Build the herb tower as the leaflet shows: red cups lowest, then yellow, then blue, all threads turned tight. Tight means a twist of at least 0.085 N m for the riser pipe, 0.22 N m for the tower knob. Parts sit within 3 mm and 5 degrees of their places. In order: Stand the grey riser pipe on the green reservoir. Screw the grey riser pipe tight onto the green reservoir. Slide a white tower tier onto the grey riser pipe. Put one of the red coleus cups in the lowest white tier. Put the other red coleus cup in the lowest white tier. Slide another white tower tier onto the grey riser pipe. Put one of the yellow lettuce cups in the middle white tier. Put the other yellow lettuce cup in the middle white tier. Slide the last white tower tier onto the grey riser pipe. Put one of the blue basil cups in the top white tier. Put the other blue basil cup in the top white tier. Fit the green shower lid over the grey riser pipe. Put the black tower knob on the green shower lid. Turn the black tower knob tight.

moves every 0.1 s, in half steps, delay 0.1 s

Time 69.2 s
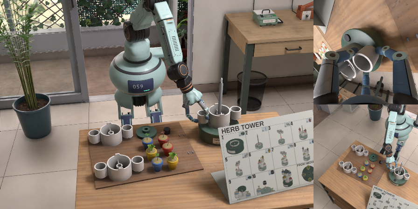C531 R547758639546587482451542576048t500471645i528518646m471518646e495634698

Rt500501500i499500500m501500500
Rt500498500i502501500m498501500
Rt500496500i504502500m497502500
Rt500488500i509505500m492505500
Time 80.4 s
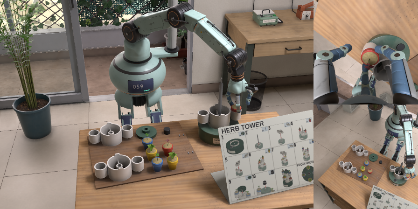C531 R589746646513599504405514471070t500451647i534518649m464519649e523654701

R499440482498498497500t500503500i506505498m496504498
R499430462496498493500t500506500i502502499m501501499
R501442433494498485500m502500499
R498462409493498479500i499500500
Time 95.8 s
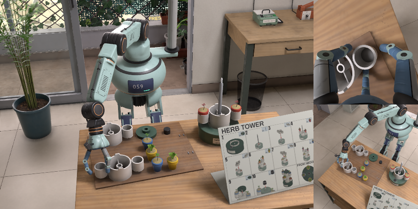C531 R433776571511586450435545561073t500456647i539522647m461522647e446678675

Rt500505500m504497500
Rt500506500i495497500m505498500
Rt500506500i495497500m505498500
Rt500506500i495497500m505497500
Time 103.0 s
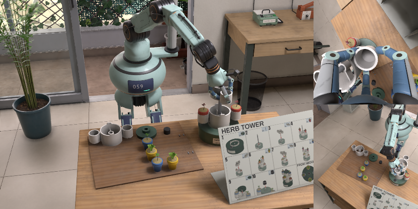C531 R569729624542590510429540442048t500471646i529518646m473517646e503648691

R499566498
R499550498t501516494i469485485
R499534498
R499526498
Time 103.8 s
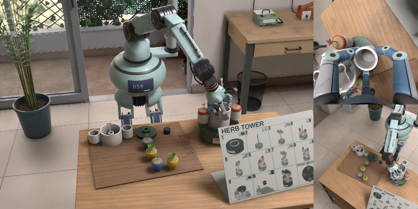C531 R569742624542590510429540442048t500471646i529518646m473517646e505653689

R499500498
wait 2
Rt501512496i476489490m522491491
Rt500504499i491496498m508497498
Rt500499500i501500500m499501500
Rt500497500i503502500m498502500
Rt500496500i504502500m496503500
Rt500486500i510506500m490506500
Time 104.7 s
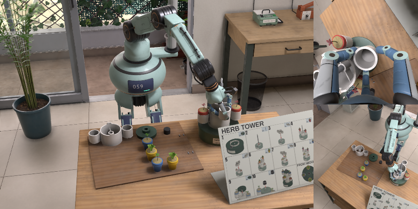C531 R569742624542590510429540442053t500468646i532519646m470518646e505653689

Ri507503500
Rt500492500i504502500m494503500
Rm498500500
hold
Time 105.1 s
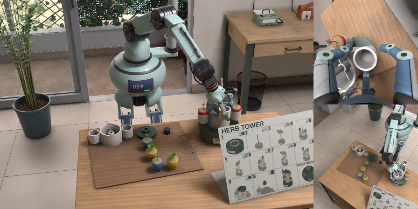C531 R569742624542590510429540442073t500456646i538523646m461522647e505653689

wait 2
R500496500
R500480500
R497460499498502501500
R481442495498504504500
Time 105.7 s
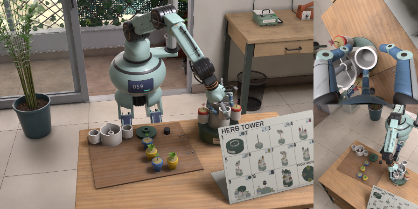C531 R568736623542590509428539443073t500456646i538523646m461522647e504651690

R464442489498506508500
R437474479495510512500
R414514471494514517500
R403532468492516518500
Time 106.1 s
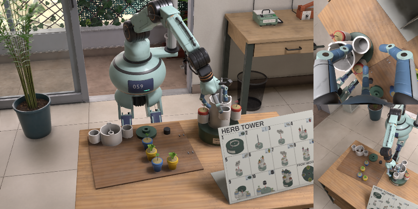C531 R553734618533594502420529448073t500456646i538523646m461522647e499645691

R402534466490516519500
R403534468490514519500
R406534469492514518500
R402536466489514518500
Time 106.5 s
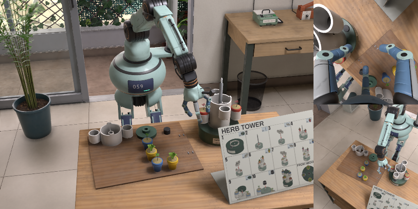C531 R534740612522597494412517455073t500456646i538523646m461522647e493643690

R402536466489514518500
R400534467489512518500
R402534466488512516500
R403536468488512516500
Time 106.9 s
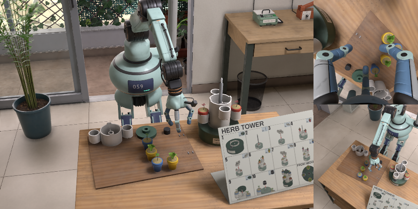C531 R512748605509598485407503462073t500456646i538523646m461522647e487644688

R403536468488510516500
R408534468489508513500
R413530469491508512500
R434522478492508509500
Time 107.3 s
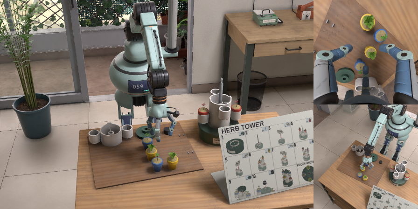C531 R492755598498597477405491469073t500456646i538523646m461522647e481647684

R460514486494504506500
R480508493496502505500
R492502498
hold
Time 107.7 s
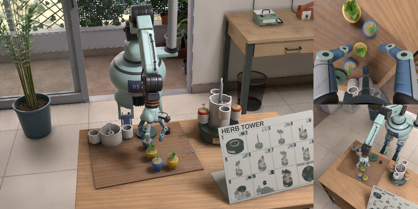C531 R486757596494597475405487472073t500456646i538523646m461522647e479648684

hold
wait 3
R500518496
R499536491
R499550491
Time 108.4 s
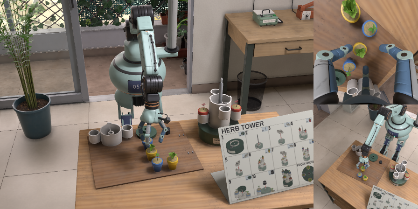C531 R485761595494597475405487472073t500456646i538523646m461522647e479651682

R498552492
R499546494
R498536497
R499520498
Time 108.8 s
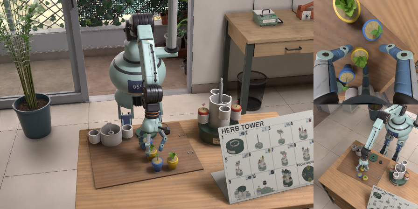C531 R485770593494597475405487472073t500456646i538523646m461522647e480658679

hold
hold
R500500500
Rt500506500m504498500
Rm502499501
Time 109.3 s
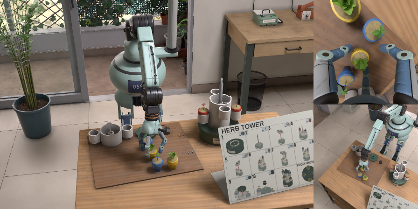C531 R485771593494597475405487472072t500457646i538523646m462522647e479659679

Rt500506500m502499501
Rt500504500m502499501
Rm503498501
Rm503498501
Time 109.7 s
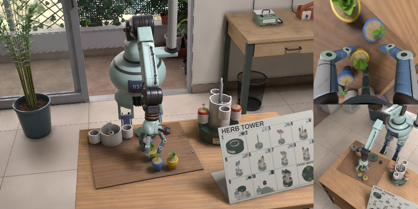C531 R485771593494597475405487472065t500464646i538523646m465520648e479659679

Rm504498500
Rm504498500
Rm504498500
Rm504498500
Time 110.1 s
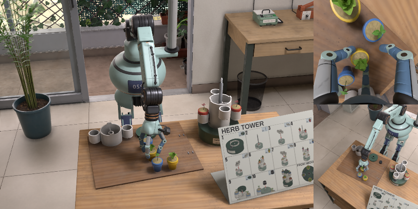C531 R485771593494597475405487472062t500464646i538523646m469518648e479659679

Rm504497500
Rm504497499
Rt500502500
R500498500
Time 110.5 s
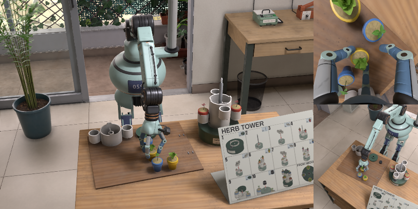C531 R485771593494597475405487472061t500463647i538523646m471517648e479659679

R500484500t500504501
R500466500
R500448500t500505500
R500442500
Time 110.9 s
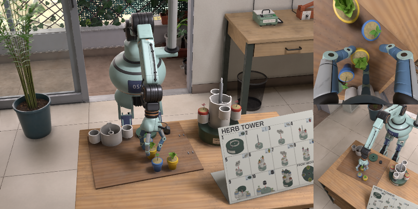C531 R485765593494596474405487472060t500465648i538523646m471518648e479655680

R500448500
R500462500
R500482500
R500494500
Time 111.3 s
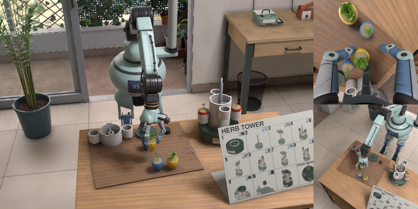C531 R485756593494597474405487472060t500465648i538523646m471518648e479650683

hold
hold
R515490505500498500500
R534476511500494500500
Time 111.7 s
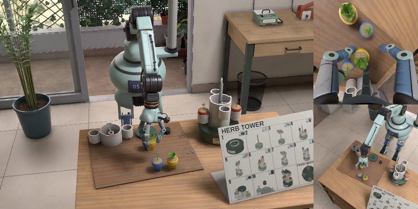C531 R487755594495597474405487471060t500465648i538523646m471518648e479649683

R556460516500490500500
R570450522500486500500
R579442526502484499500
R582440527502484499500
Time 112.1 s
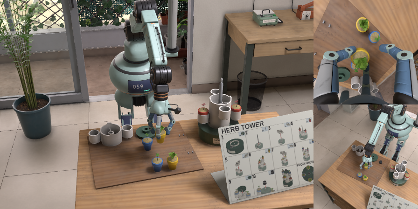C531 R501745598497597474408487462060t500465648i538523646m471518648e485642688

R582442527500484500500
R584442526500484500500
R585442527502484499500
R587442526502484499500
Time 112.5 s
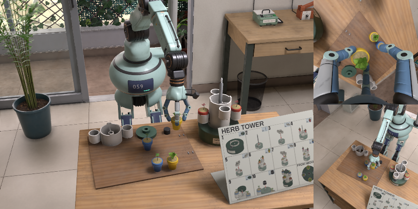C531 R519732604500597474414487451060t500465648i538523646m471518648e491637695

R588446528500486500500
R589448527500484500500
R592456528500484500500
R593466530502484499500
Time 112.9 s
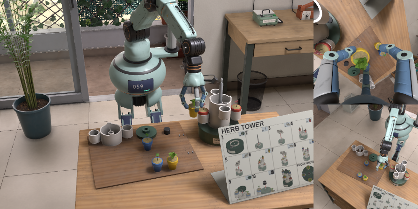C531 R539721609503597474420487442060t500465648i538523646m471518648e498634699

R599478531502482499500
R599488531500484500500
R596498530499484498500
R587504526499486498500
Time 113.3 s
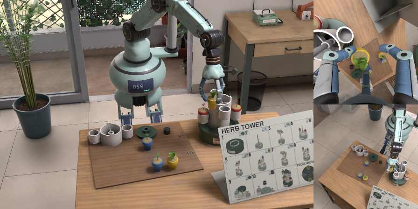C531 R562718617507597475429487431060t500465648i538523646m471518648e507638701

R565506520500490500500
R543506515500494500500
R522504506
R508502502501498497500
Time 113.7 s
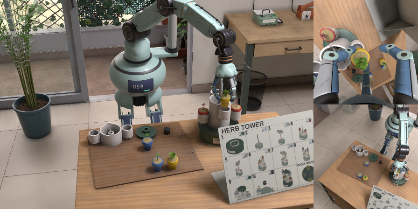C531 R570719619507597475431487429060t500465648i538523646m471518648e513641702

hold
hold
hold
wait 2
R497518499
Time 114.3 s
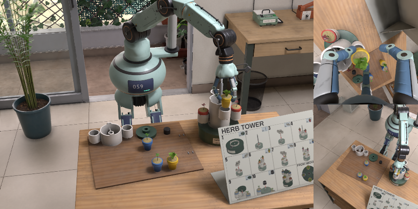C531 R571719619508597475432488428060t500465648i538523646m471518648e512641702

R496536500
R497548499
R500548500
R500540500
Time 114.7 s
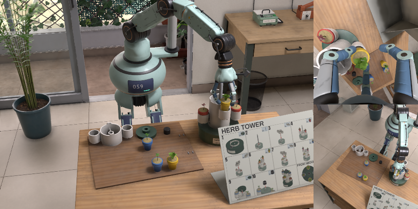C531 R570727619508597475432488428060t500465648i538523646m471518648e513643700

R498526501
R500514500
R500504500
hold
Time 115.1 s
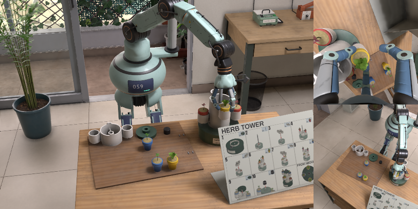C531 R570732619508597475432488428060t500466648i538523646m471518648e513644700

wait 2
Rt500499500m501498500
Rt500499500m500500501
Rt500498500i502501500m498501500
R500498500t500496500i504502500m496502500
R499480503t500488499i508505500m489506498
R498458504498500501500t500491499i504502500m491504498
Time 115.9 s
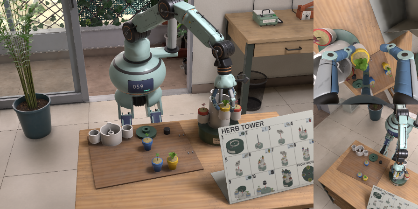C531 R570731620508597476432488428070t500459648i542525647m466521648e513644700

R485438497497506502500t500495499i500499500m495502499
R468430488494514501500t500500499i495497500
R443442468489526502500t500501500i495497500m500499500
R423466454487534501500i496498500
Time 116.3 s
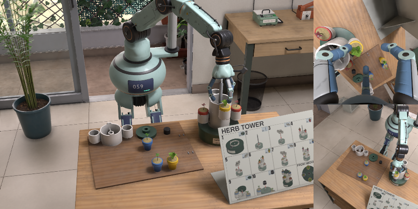C531 R563717617505595470425484436076t500455646i541523647m461523647e509637703

R415490445486538504500
R414510443484538505500
R418536446487538505500
R423552450487534505500
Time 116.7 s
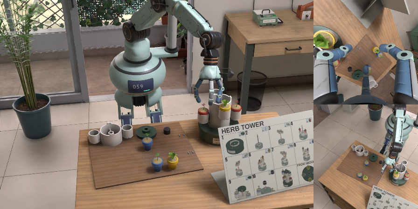C531 R544719605492592461411476462074t500455647i539523647m461522647e504637700

R425560451489532504500
R426560452489532504500
R426560452486530504500
R426560452486530504500
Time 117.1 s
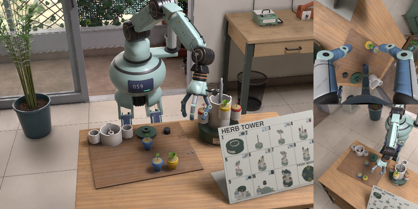C531 R525734593479587456405471489074t500455647i539523647m461522647e502644693

R426560452485528502500
R429564453484526500500
R440572460487522501500
R458574471491516501500
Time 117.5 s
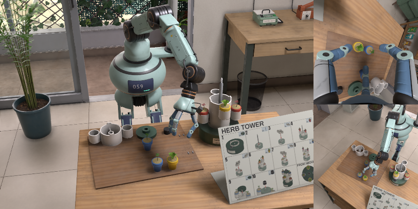C531 R512746584471583453405471508074t500455647i539522647m461522647e500655685

R479562487495508499500
R493544495
R500522500
R500508500
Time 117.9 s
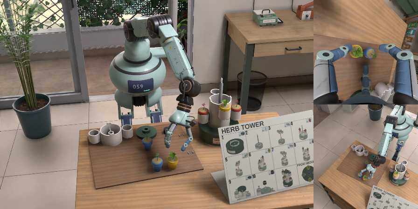C531 R509756582469582452405472512074t500455647i539522647m461522647e499661683

R500502500
hold
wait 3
R499518498
R494536494
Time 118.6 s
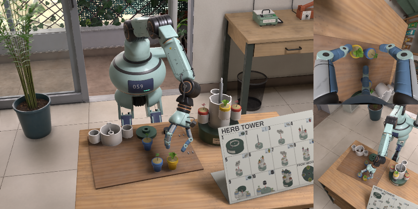C531 R509757582469582452405472512074t500455647i539522647m461522647e499662682

R492548491
R494550490
R495546491
R495536491
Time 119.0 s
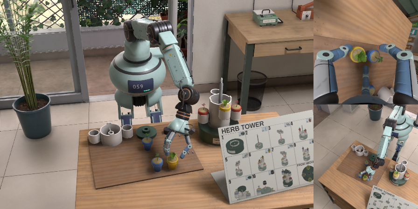C531 R508768580469582452405471512074t500455647i539522647m461522647e499671679

R497518495
hold
hold
Rt500507500m505497500
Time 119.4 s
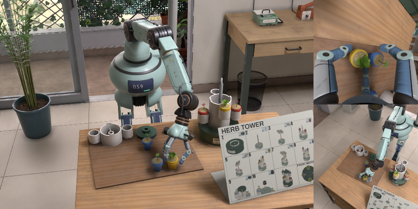C531 R507770580469582452405472512074t500455647i539522647m461522647e499673679

Rm502499501
Rt500507500m502499501
Rt500504500m503499501
Rm503498501
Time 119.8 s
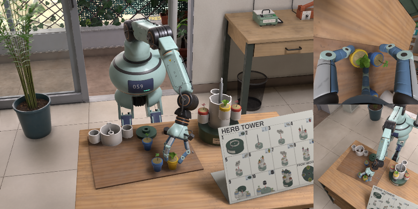C531 R507770580469582452405472512066t500463647i539522647m464521648e499673679

Rm504498500
Rm504497500
Rm504497500
Rm504498500
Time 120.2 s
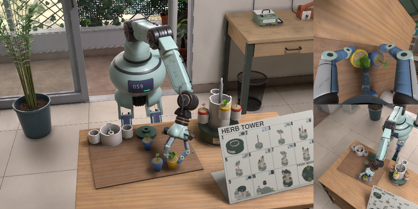C531 R507770580469582452405472512062t500464647i539522647m468518648e499673679

Rm504498500
Rm505497499
Rt500501499
R500498500t500502499
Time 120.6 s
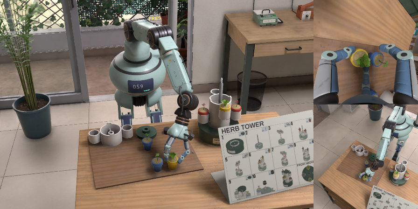C531 R507770580469582452405472512061t500463647i539522647m471517648e499673679

R500484500t500503499
R500468500t500504499
R500450500t500505499
R500440500
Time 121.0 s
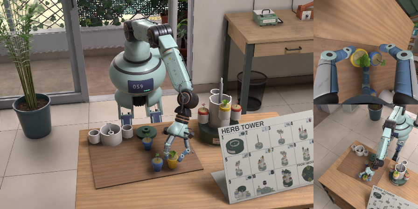C531 R507766580469582452405472512060t500464646i539522647m472517648e499668680

R500446500
R501462502
R500482500
hold
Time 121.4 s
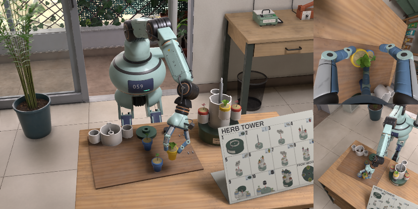C531 R507755580469582452405472512060t500465646i539522647m472518648e498663682

hold
hold
R504490519500496500500
R509480539500490500500
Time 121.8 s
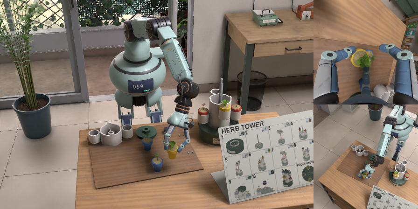C531 R507755580469582452405472512060t500465646i539522647m472518648e498661682

R513466562500484500500
R516460581500482500500
R520454590500478500500
R522452594501476502500
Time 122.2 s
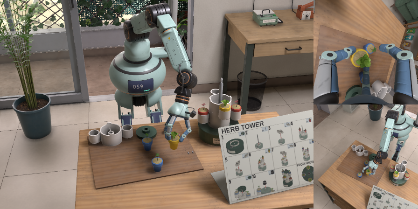C531 R511746597477582447404472498060t500465646i539522647m472518648e497642693

R526450593501476502500
R530450589503478501500
R535450588503478501500
R538450586502478499500
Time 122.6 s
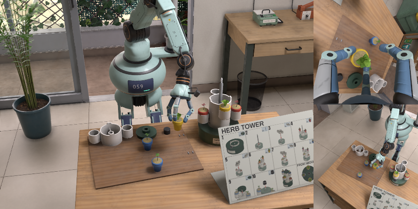C531 R517737614485582444406471483060t500465646i539522647m472518648e495625707

R543448583502476499500
R548448579500476500500
R554450578501476502500
R562456575503476501500
